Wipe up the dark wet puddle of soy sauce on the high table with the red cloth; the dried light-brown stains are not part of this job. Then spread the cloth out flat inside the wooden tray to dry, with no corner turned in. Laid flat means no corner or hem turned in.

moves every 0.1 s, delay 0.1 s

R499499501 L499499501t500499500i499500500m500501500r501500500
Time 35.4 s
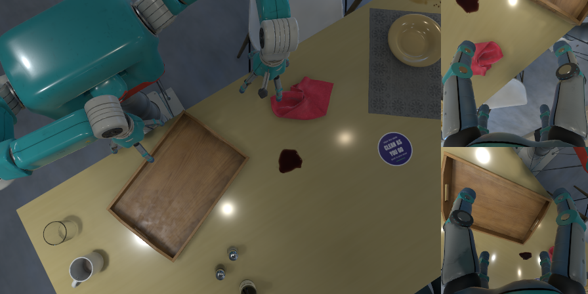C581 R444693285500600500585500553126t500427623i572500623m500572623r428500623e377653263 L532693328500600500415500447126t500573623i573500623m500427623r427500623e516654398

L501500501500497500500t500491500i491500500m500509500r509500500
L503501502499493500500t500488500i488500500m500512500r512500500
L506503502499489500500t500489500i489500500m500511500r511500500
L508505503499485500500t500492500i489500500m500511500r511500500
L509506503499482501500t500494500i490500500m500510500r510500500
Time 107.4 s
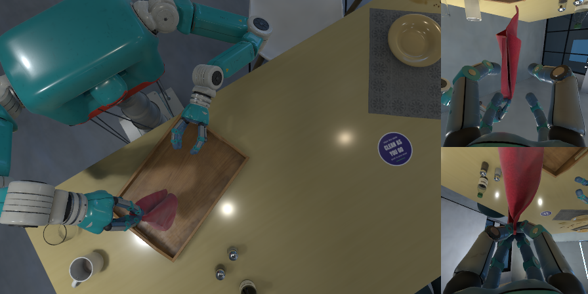C581 R453663236560579486566460563000t500494624i508500624m500508627r494500624e366667247 L477709280472518406571570492055t500534623i534500623m500466623r466500623e529731383

hold
hold
hold
hold
hold
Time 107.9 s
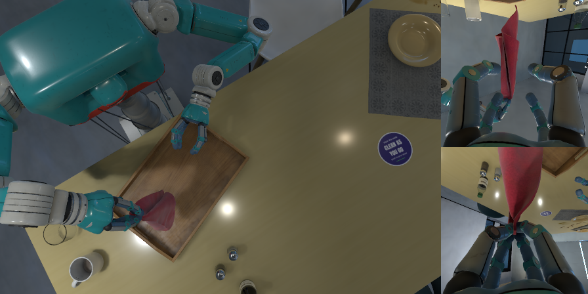C581 R453663236560579486566460563000t500494624i508500624m500508627r494500624e366667247 L477709280472518406571570492055t500534623i534500623m500466623r466500623e529731383

hold
hold
hold
hold
hold
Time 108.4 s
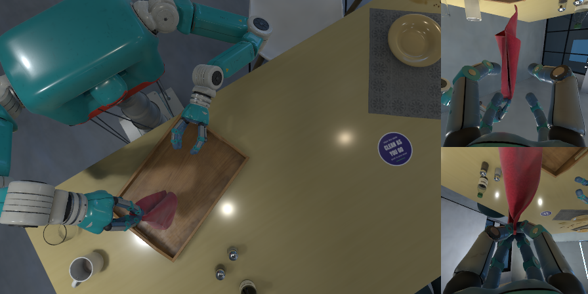C581 R453663236560579486566460563000t500494624i508500624m500508627r494500624e366667247 L477709280472518406571570492055t500534623i534500623m500466623r466500623e529731383

hold
hold
hold
hold
hold
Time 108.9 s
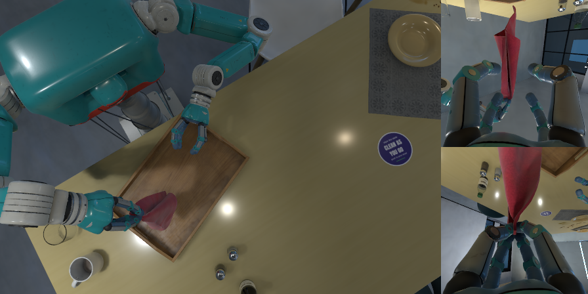C581 R453663236560579486566460563000t500494624i508500624m500508627r494500624e366667247 L477709280472518406571570492055t500534623i534500623m500466623r466500623e529731383

hold
hold
hold
hold
hold
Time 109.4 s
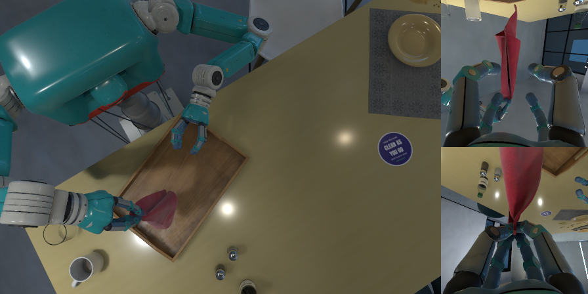C581 R453663236560579486566460563000t500494624i508500624m500508627r494500624e366667247 L477709280472518406571570492055t500534623i534500623m500466623r466500623e529731383

hold
hold
hold
hold
hold
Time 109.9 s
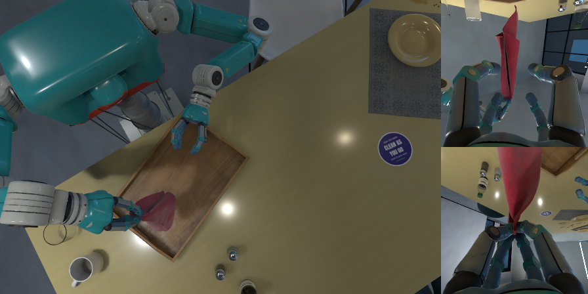C581 R453663236560579486566460563000t500494624i508500624m500508627r494500624e366667247 L477709280472518406571570492055t500534623i534500623m500466623r466500623e529731383

hold
hold
hold
hold
hold
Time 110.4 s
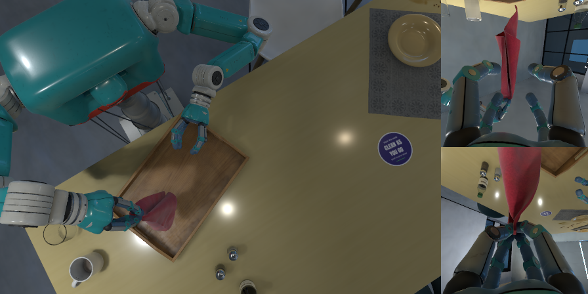C581 R453663236560579486566460563000t500494624i508500624m500508627r494500624e366667247 L477709280472518406571570492055t500534623i534500623m500466623r466500623e529731383

hold
hold
hold
hold
hold
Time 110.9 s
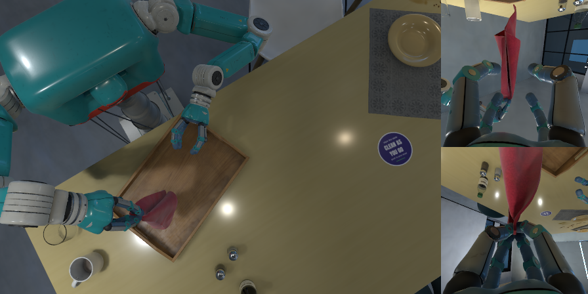C581 R453663236560579486566460563000t500494624i508500624m500508627r494500624e366667247 L477709280472518406571570492055t500534623i534500623m500466623r466500623e529731383

hold
R502499501496500502500
R504498501491499504500e504491507
R507498502485498506500
R508498502482498507500
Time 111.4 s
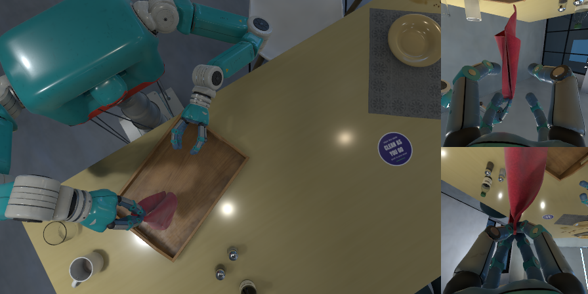C581 R455663236556579477567472569000t500494624i508500624m500508627r494500624e368664249 L477709280472518406571570492055t500534623i534500623m500466623r466500623e529731383

R509499501480498508500
R510499500480498508500
R509498501480497507500
R509500503480497508500r538500462
R509498502480497508500
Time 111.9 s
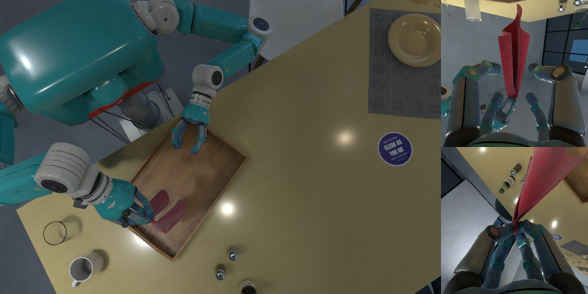C581 R460663235546574451565509575000t500494624i509500624m500508627r495500624e374660255 L477709280472518406571570492055t500534623i534500623m500466623r466500623e529731383

R509499502480498508500
R509499501480498508500
R509499501480497508500
R508499501480497507500
R508499502480498507500
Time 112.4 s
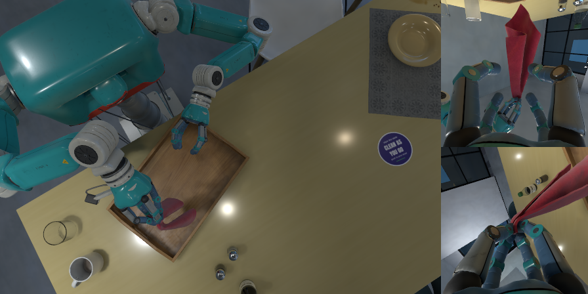C581 R465663234539557428557546568000t500494624i509500624m500508627r495500624e378658260 L477709280472518406571570492055t500534623i534500623m500466623r466500623e529731383

R509499502480498508500
R509499501480497508500
R509499501480497508500
R508499500480497508500
R508500500480497507500e505496507
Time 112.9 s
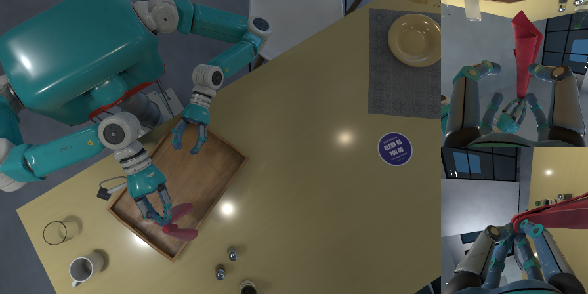C581 R470663233536534413545576548000t500494624i508500624m500508627r496500624e382658263 L477709280472518406571570492055t500534623i534500623m500466623r466500623e529731383

R509500501481497507500e505498506
R507499501484498506500
R505500500488499505500
R502499501493499503500
hold
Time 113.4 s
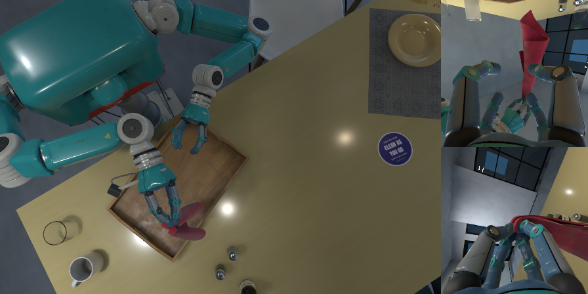C581 R474663233537514408535590528000t500494624i508500623m500508627r496500624e385658266 L477709280472518406571570492055t500534623i534500623m500466623r466500623e529731383

hold
hold
hold
hold
hold
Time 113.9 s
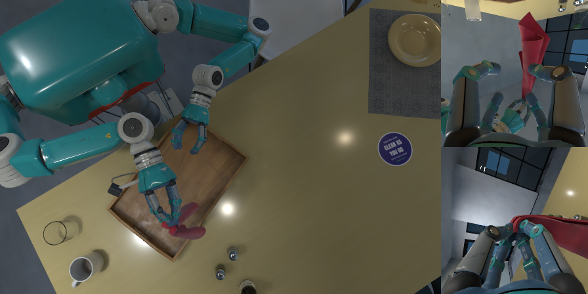C581 R474663233537514408535590528000t500494624i508500623m500508627r496500624e384657266 L477709280472518406571570492055t500534623i534500623m500466623r466500623e529731383

hold
hold
hold
hold
hold
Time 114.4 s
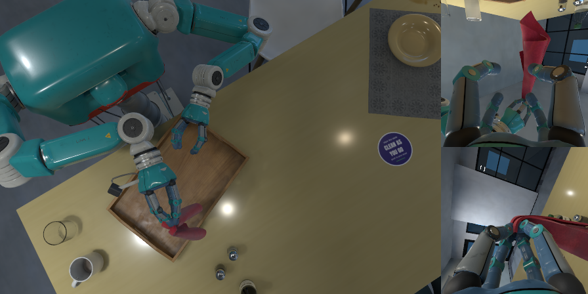C581 R474663233537514408535590528000t500494624i508500623m500508627r496500624e384657266 L477709280472518406571570492055t500534623i534500623m500466623r466500623e529731383

hold
hold
hold
hold
hold
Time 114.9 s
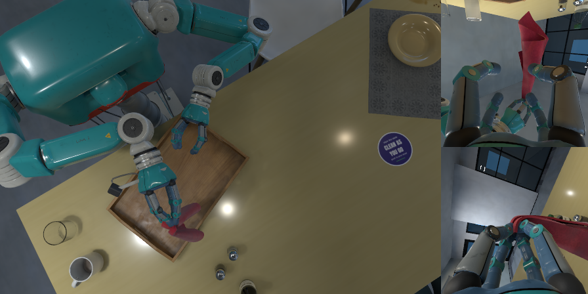C581 R474663233537514408535590528000t500494624i508500623m500508627r496500624e384657266 L477709280472518406571570492055t500534623i534500623m500466623r466500623e529731383

hold
hold
hold
hold
hold
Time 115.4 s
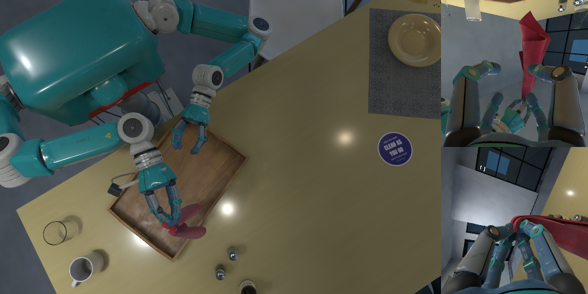C581 R474663233537514408535590528000t500494624i508500623m500508627r496500624e384657266 L477709280472518406571570492055t500534623i534500623m500466623r466500623e529731383

hold
hold
hold
hold
hold
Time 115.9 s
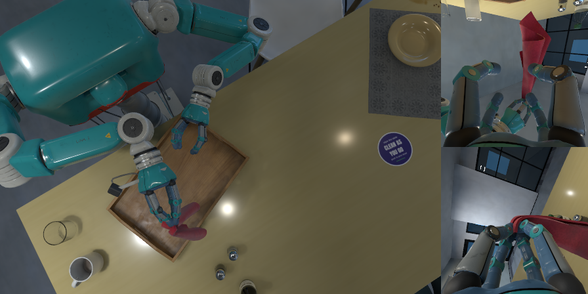C581 R474663233537514408535590528000t500494624i508500623m500508627r496500624e384657266 L477709280472518406571570492055t500534623i534500623m500466623r466500623e529731383

hold
hold
hold
hold
hold
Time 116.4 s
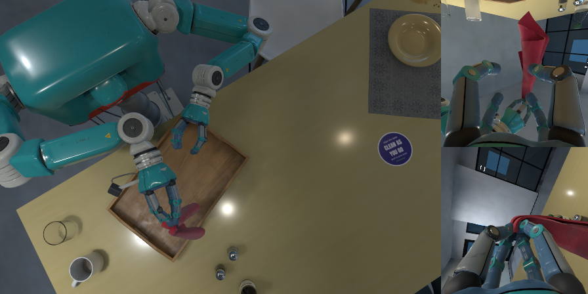C581 R474663233537514408535590528000t500494624i508500623m500508627r496500624e384657266 L477709280472518406571570492055t500534623i534500623m500466623r466500623e529731383

hold
hold
hold
hold
hold
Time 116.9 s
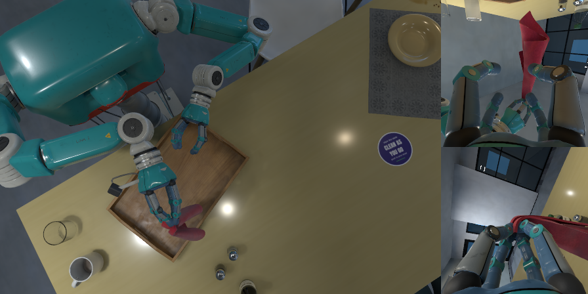C581 R474663233537514408535590528000t500494624i508500623m500508627r496500624e384657266 L477709280472518406571570492055t500534623i534500623m500466623r466500623e529731383

hold
hold
hold
hold
hold
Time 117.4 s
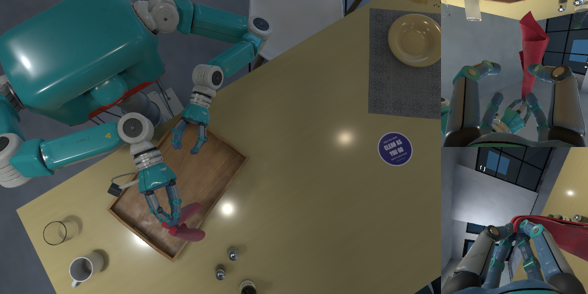C581 R474663233537514408535590528000t500494624i508500623m500508627r496500624e384657266 L477709280472518406571570492055t500534623i534500623m500466623r466500623e529731383

hold
hold
hold
hold
hold
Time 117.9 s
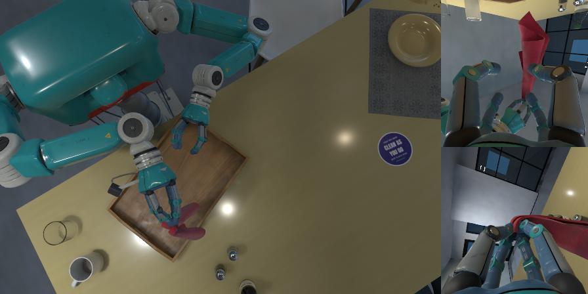C581 R474663233537514408535590528000t500494624i508500623m500508627r496500624e384657266 L477709280472518406571570492055t500534623i534500623m500466623r466500623e529731383

hold
hold
hold
hold
hold
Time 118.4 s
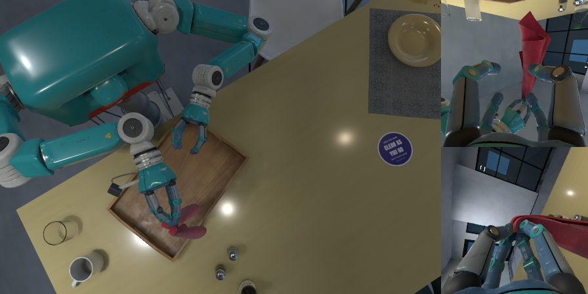C581 R474663233537514408535590528000t500494624i508500623m500508627r496500624e384657266 L477709280472518406571570492055t500534623i534500623m500466623r466500623e529731383

hold
hold
hold
hold
hold
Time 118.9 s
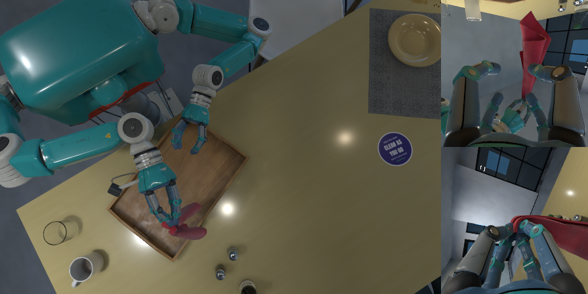C581 R474663233537514408535590528000t500494624i508500623m500508627r496500624e384657266 L477709280472518406571570492055t500534623i534500623m500466623r466500623e529731383

hold
hold
hold
hold
hold
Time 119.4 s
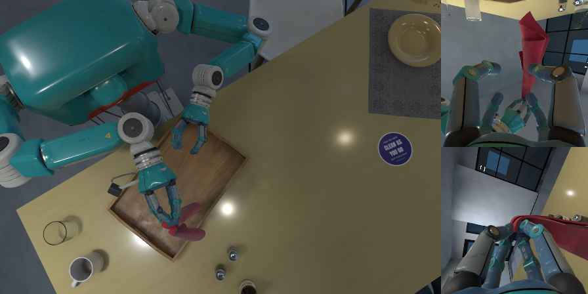C581 R474663233537514408535590528000t500494624i508500623m500508627r496500624e384657266 L477709280472518406571570492055t500534623i534500623m500466623r466500623e529731383

hold
hold
R499498501504501494500
R499498500509502488500
R499498500514503482500
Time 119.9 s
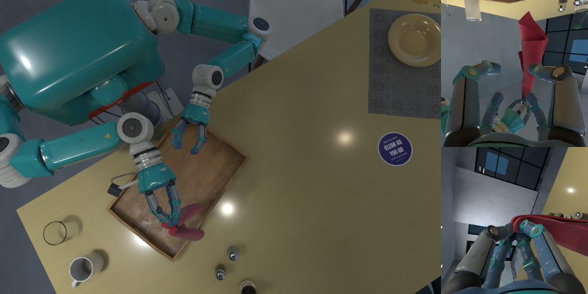C581 R474663233537517409543584533000t500494624i508500623m500508627r496500624e385658265 L477709280472518406571570492055t500534623i534500623m500466623r466500623e529731383

R499498500517504477500
R499498500519505475500
R499498500519504475500
R499497501519504475500
R498497500519504475500e496504493
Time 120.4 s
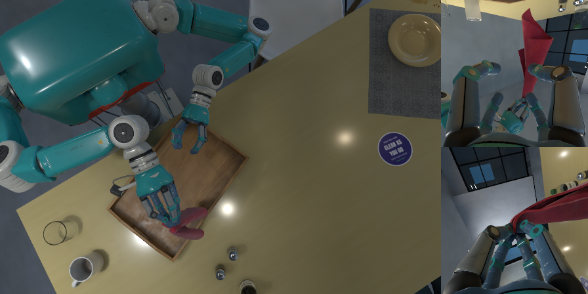C581 R474663233541530414576542550000t500494624i508500623m500508627r495500624e384662262 L477709280472518406571570492055t500534623i534500623m500466623r466500623e529731383

R498498500519504475500
R499498500519505475500
R499498500519506475500
R499498501519507476500
R499498501518509477500
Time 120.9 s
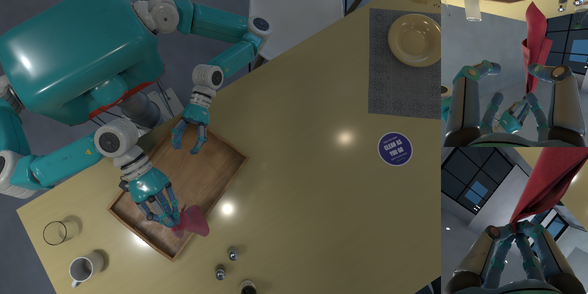C581 R474663233548539421587485546000t500494624i508500624m500507627r495500624e383666257 L477709280472518406571570492055t500534623i534500623m500466623r466500623e529731383

R499498501518511477500
R499498501519512477500
R499498500519512477500
R499498500518512477500e502505499
R500499501519512477500
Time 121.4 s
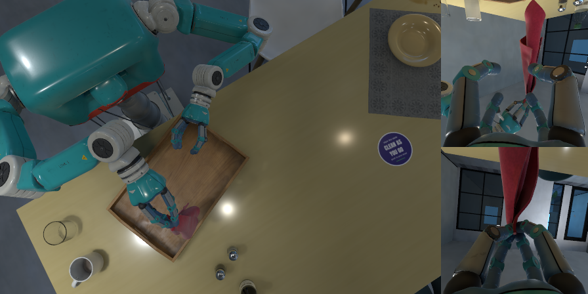C581 R474663233550544425577437514000t500495624i508500624m500507627r495500624e384670257 L477709280472518406571570492055t500534623i534500623m500466623r466500623e529731383

R500498501519511477500
R499498501518511477500
R498499501517512476500
R499499501516512475500
R500499501514512475500
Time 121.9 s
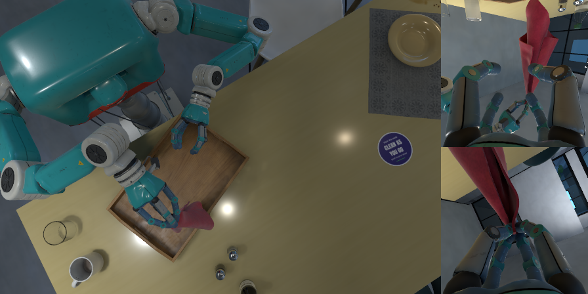C581 R474663233554545429541412475000t500494624i509500624m500507627r495500623e385676255 L477709280472518406571570492055t500534623i534500623m500466623r466500623e530731383

R499499501513512474500
R499499501512512473500r538500463e499513494
R499499501512512473500
R499499501512512473500
R499500502513512473500
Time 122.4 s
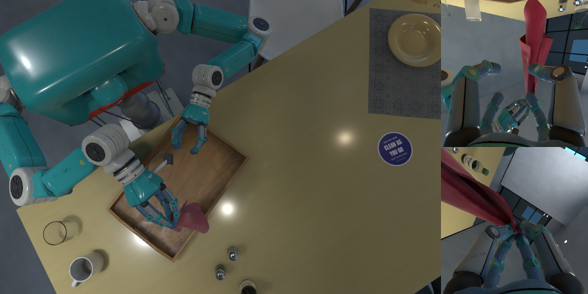C581 R474663233558534425487414451000t500494624i509500624m500506627r495500623e386684252 L477709280472518406571570492055t500534623i534500623m500466623r466500623e530731383

R500499502512513474500
R500499501512513474500
R499500502512512473500
R499499502512512474500
R500499502510510478500r537500464e507509505
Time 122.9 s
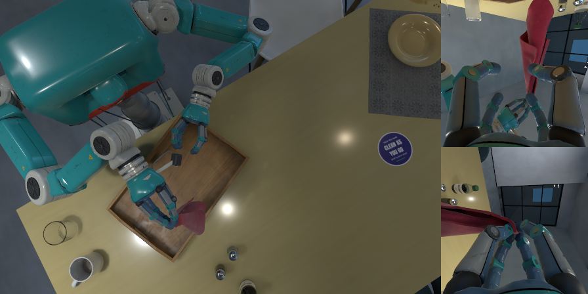C581 R474663233554524419439445443000t500494624i509500624m500506627r496500623e391692254 L477709280472518406571570492055t500534623i534500623m500466623r466500623e530731383

R500499501507508483500
R499499501504504491500
hold
hold
hold
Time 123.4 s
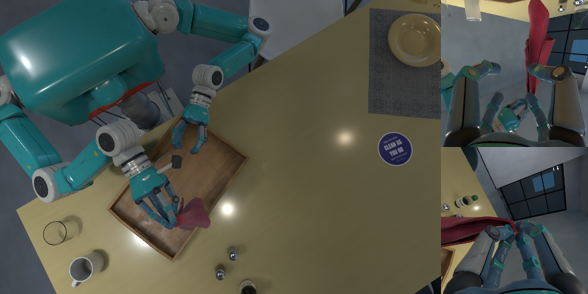C581 R474663233552521417427459445000t500494624i509500624m500506627r496500623e392693255 L477709280472518406571570492055t500534623i534500623m500466623r466500623e529731383

hold
hold
hold
hold
hold
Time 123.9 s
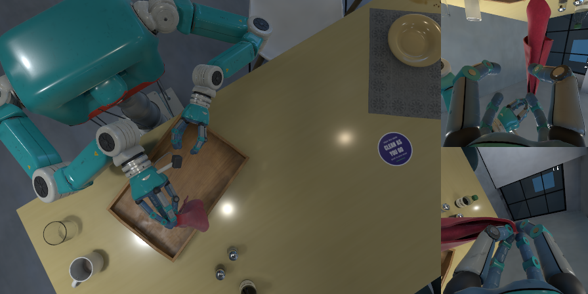C581 R474663233552521417428459444000t500494624i509500624m500506627r496500623e392693255 L477709280472518406571570492055t500534623i534500623m500466623r466500623e529731383

hold
hold
hold
hold
hold
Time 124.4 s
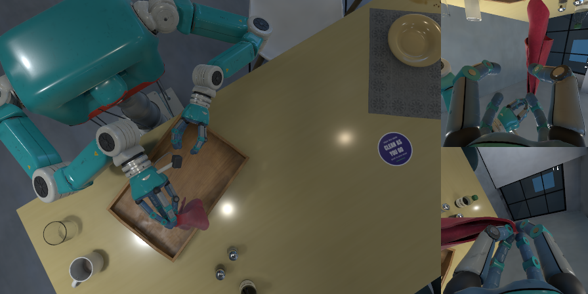C581 R474663233552521417428459445000t500494624i509500624m500506627r496500623e392693255 L477709280472518406571570492055t500534623i534500623m500466623r466500623e529731383

hold
hold
hold
hold
hold
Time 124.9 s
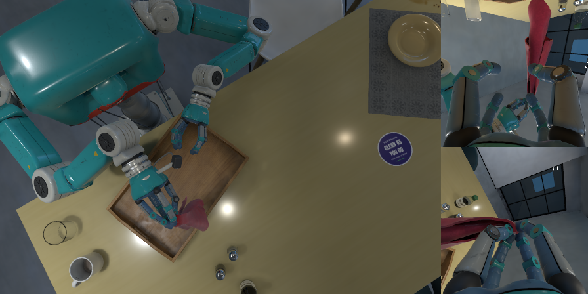C581 R474663233552521417428459445000t500494624i509500624m500506627r496500623e392693255 L477709280472518406571570492055t500534623i534500623m500466623r466500623e529731383

hold
hold
hold
hold
hold
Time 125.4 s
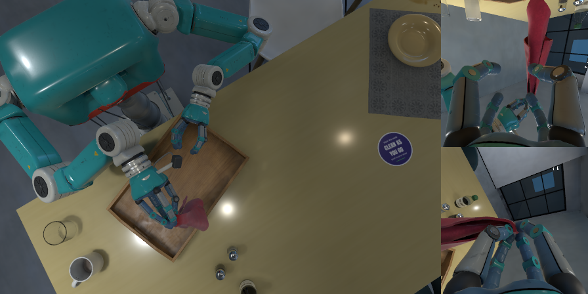C581 R474663233552521417428459445000t500494624i509500624m500506627r496500623e392693255 L477709280472518406571570492055t500534623i534500623m500466623r466500623e529731383

hold
hold
hold
hold
hold
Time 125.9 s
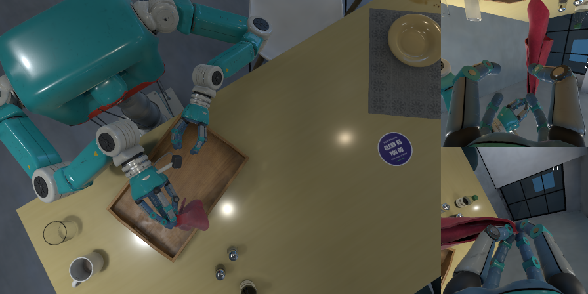C581 R474663233552521417428459445000t500494624i509500624m500506627r496500623e392693255 L477709280472518406571570492055t500534623i534500623m500466623r466500623e529731383

hold
hold
hold
hold
hold
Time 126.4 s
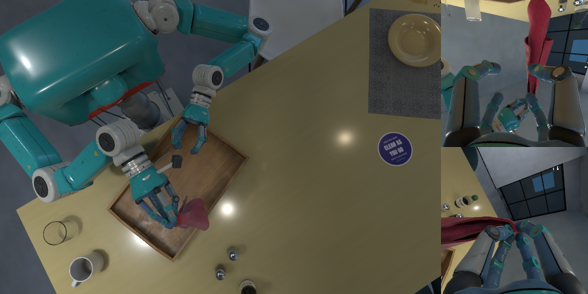C581 R474663233552521417428459445000t500494624i509500624m500506627r496500623e392693255 L477709280472518406571570492055t500534623i534500623m500466623r466500623e529731383

hold
hold
hold
hold
hold
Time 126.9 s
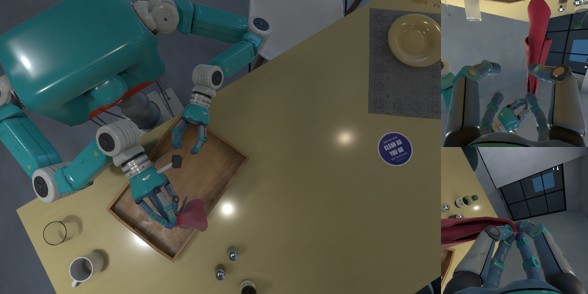C581 R474663233552521417428459445000t500494624i509500624m500506627r496500623e392693255 L477709280472518406571570492055t500534623i534500623m500466623r466500623e529731383

hold
hold
hold
hold
L499499499t500499500
